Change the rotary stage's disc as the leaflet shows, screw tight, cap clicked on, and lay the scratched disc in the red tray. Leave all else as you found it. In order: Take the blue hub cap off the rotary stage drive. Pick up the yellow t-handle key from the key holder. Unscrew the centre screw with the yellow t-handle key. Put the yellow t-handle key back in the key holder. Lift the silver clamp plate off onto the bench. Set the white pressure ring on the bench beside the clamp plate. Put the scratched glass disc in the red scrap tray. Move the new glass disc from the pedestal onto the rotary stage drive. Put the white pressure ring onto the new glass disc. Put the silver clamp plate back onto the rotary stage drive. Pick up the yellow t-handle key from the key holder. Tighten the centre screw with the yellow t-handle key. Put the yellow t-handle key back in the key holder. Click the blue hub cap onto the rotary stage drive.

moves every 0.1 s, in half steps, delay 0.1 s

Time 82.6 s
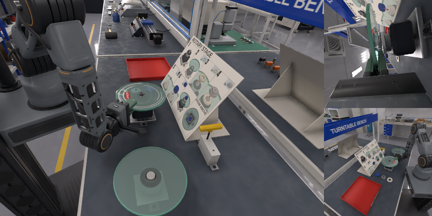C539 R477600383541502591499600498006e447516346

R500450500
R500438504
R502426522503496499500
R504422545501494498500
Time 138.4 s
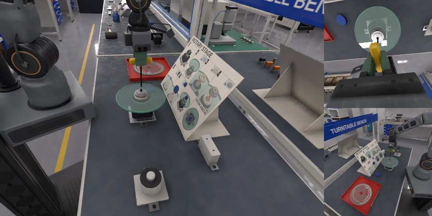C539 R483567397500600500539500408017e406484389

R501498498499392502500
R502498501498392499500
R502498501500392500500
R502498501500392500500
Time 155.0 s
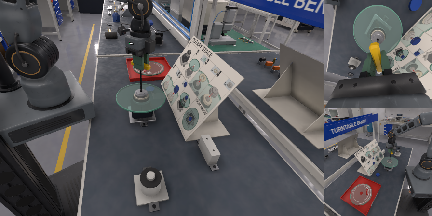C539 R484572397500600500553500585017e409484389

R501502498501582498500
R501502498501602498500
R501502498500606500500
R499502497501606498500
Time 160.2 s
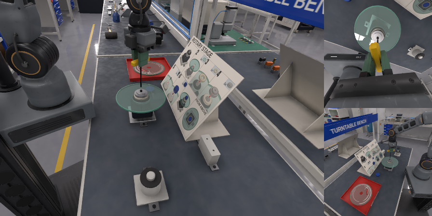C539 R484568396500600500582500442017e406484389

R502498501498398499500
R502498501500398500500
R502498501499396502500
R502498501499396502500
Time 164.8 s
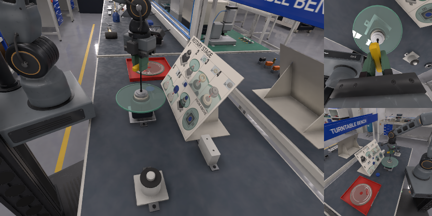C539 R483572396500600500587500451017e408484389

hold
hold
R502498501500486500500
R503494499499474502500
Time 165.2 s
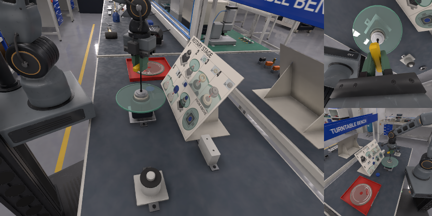C539 R483572396500600500590500456017e408484389

R503488499500476500500
R503482499500484500500
R507474494500498500500
R518474488500514500500
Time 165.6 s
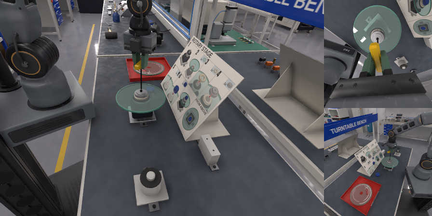C539 R484569396500600500595500470017e408484389

R544488470500526500500
R569504452500532500500
R583514443500534500500
R585514439498536499500
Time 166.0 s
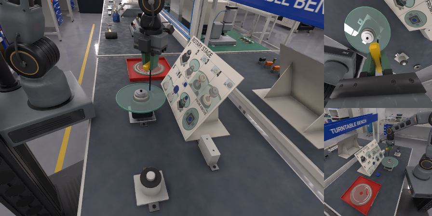C539 R495568389499600500588501452017e415485388

R585514439499538497500
R587514440501538498500
R587514440500538500500
R587514440498538499500
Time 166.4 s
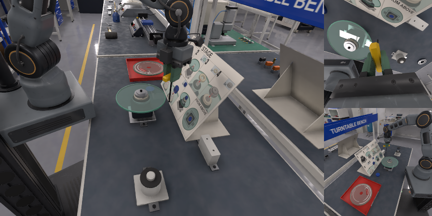C539 R513570376499600501571501430017e432491385

R587514440499536497500
R587514440499536497500
R587514440501538498500
R583518443500538500500
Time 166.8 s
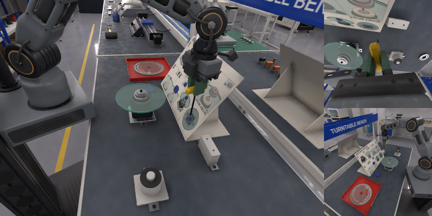C539 R531573363499600500550501413017e449502379

R569536452498536499500
R552556467499532497500
R528558483499522497500
R509546493501514498500
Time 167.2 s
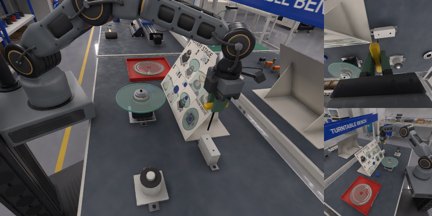C539 R544582354500600500527501404017e462517373

R503526499
R499508502500502500500
R499500502
hold
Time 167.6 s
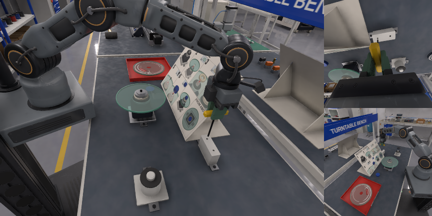C539 R545587354500600500523500403017e464520372

R500500500
R500506500
R500510500
R501510503
R501510503
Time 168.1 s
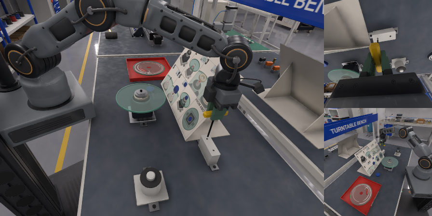C539 R545588354500600500523500403017e464521372

R500510500
R498508499
R500506500
R500504500
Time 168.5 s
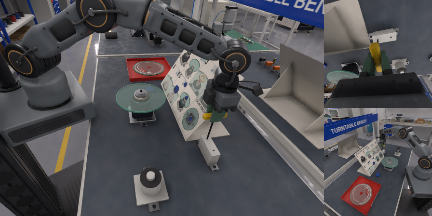C539 R545590354500600500523500403017e464521372

R500504500
R500508500
R500510500
R500512500
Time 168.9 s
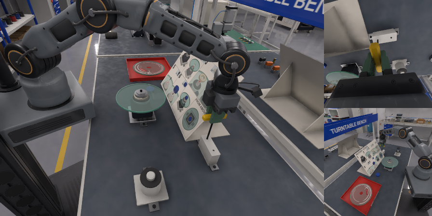C539 R545591354500600500523500403017e465522372

R500510500
R500510500
R500512500
R500512500
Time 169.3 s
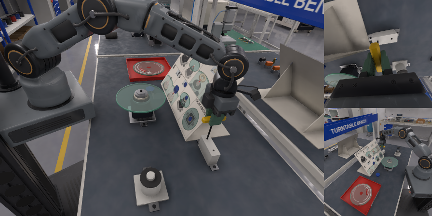C539 R545594354500600500523500403017e465522372

R500510500
R500510500
R500512500
R499512502
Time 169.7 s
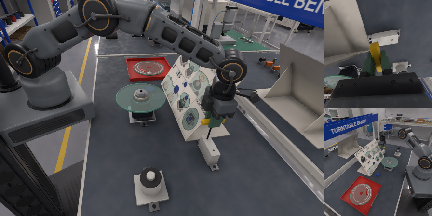C539 R545596354500600500523500403017e466523372

R499510502
R500510500
R500510500
R500510500
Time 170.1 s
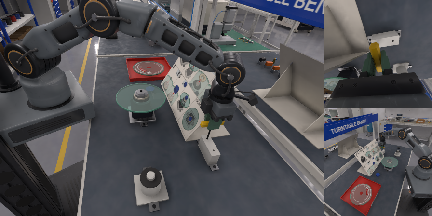C539 R545599354500600500523500403017e466524372

R500512500
R500512500
R500510500
R500510500
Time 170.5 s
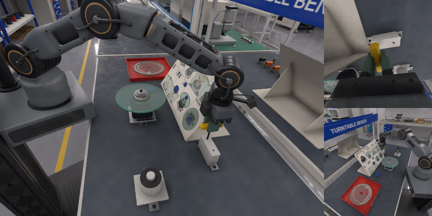C539 R545601354500600500523500403017e466525372

R500510500500500500521
R500506500
hold
hold
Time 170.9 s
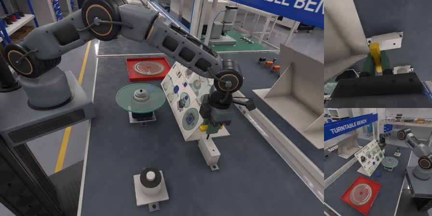C539 R545603354500600500523500403022e467526372

hold
hold
hold
hold
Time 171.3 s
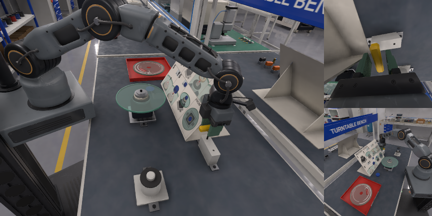C539 R545603354500600500523500403038e467526372

hold
hold
R500476500
R497450503500500500526
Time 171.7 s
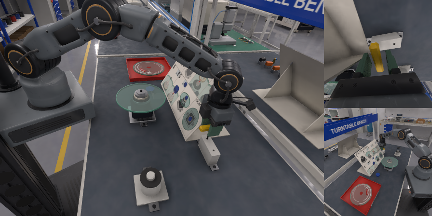C539 R545603354500600500523500403038e467526372

R483428515
R466428531
R443444550
R426466567
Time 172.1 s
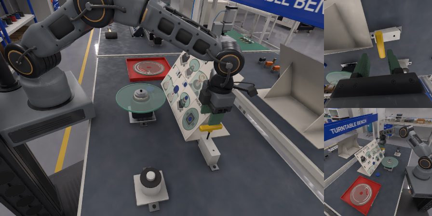C539 R542590357500600500523500403050e462517374

R417478577
R417482578
R420486580
R424488581
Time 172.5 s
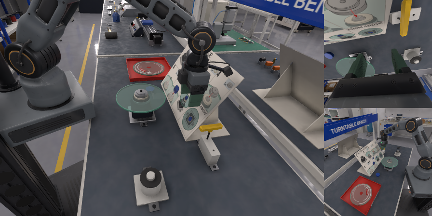C539 R525584372500600500523500403064e448500382

R426490587
R429494590
R436498595
R441502597
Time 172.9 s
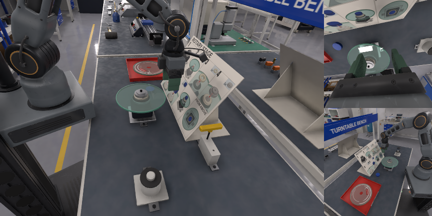C539 R509582390500600500523500403064e434492389

R448508602
R454512604
R461516607
R468520610
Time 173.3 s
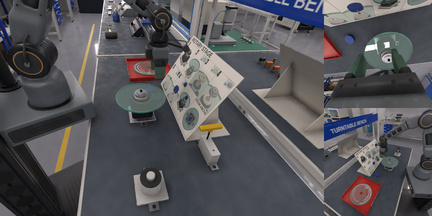C539 R498583411500600500523500403064e427489395

R476526609
R481536607
R485556591
R488578573
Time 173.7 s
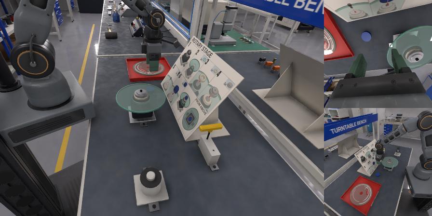C539 R492588434500600499523499403064e429491403

R494596543
R497600518
R499582504
R499558502
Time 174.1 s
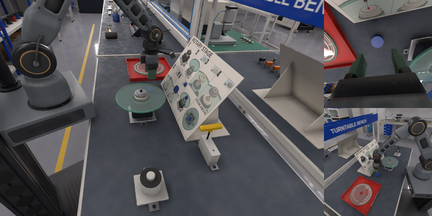C539 R490606444499600499523500403064e438498412

R500530500
hold
hold
hold
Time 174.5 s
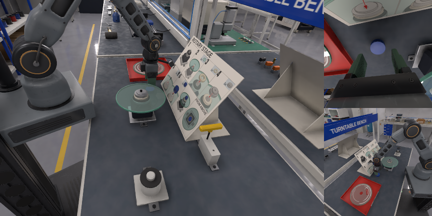C539 R490614444499600500523500403064e442502414

R500518500
R500538500501502498500
R500546500
R500542500500500500500
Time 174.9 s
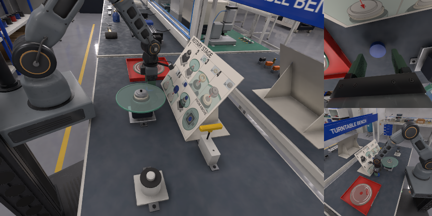C539 R490620444500600500522500403064e444503415

R500534500
R500528500
R500518500
hold
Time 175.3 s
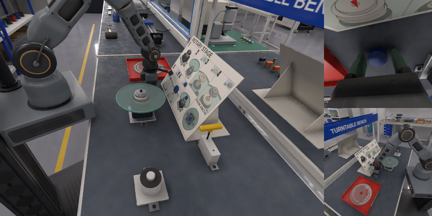C539 R490627444500600500522500403064e447508418

hold
R500498500500500500460
R500500500500500500460
R500500500500500500460
hold
R500500500500500500460
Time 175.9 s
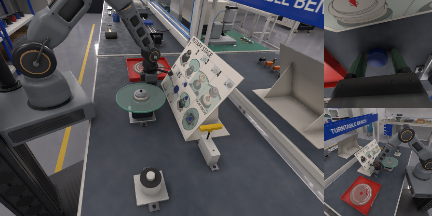C539 R490627444500600500522500403061e448508418

R500500500500500500460
R500500500500500500490
R500500500500500500490
R500500500500500500490
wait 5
R500476500
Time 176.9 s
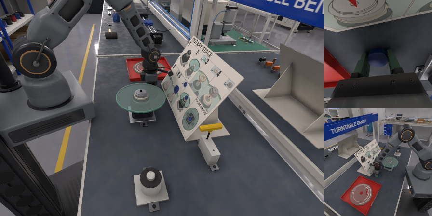C539 R490627444500600500522500403045e448508418

R500448500
R500416500
R498400499
R498390495
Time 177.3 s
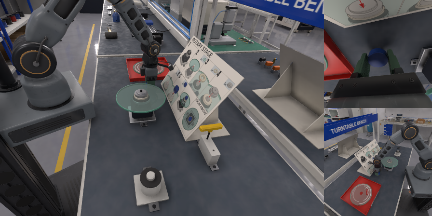C539 R490617444500600500523500403045e443502415

R498392484
R496408455
R491432425
R488460402
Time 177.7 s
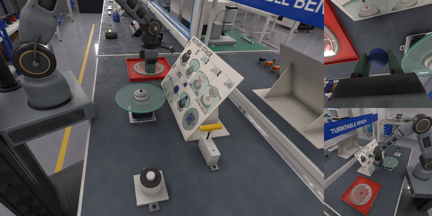C539 R489595440500600500523500403045e431493406

R486482391
R485494386
R484496386
R485500388
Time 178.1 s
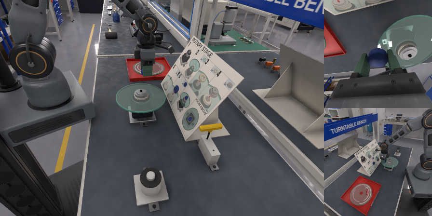C539 R487589418500600501523501403045e423487396

R487506400
R491522432
R495534465
R500526489
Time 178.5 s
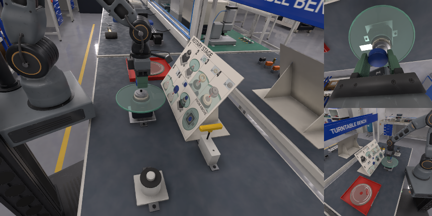C539 R484590398500600501523501403045e419486390

hold
hold
hold
R500502500
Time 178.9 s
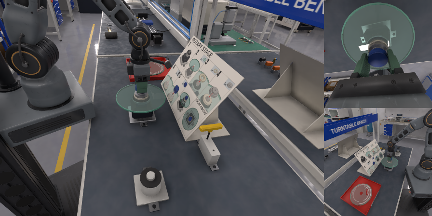C539 R484594397500600500523500403045e421487390

R498504499
R498508499
R500508500
R502508501
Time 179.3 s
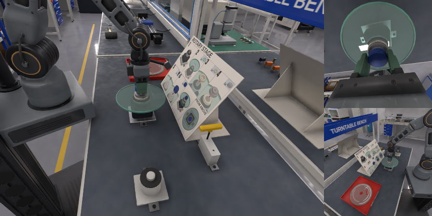C539 R483595397500600500523500403045e422487390

R500508500
R500508500
R500506500
R500506500
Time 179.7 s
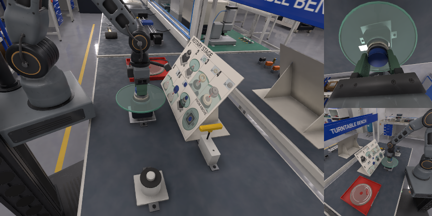C539 R483597397500600500523500403045e423487390

R500506500
R500506500
R500508500
R500510500
R500512500
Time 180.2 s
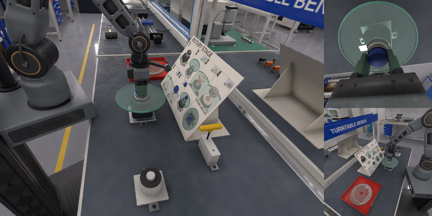C539 R483597397500600500523500403045e424487390

R500512500
R500512500
hold
R500508500
R500504500
R500500500
R500496500
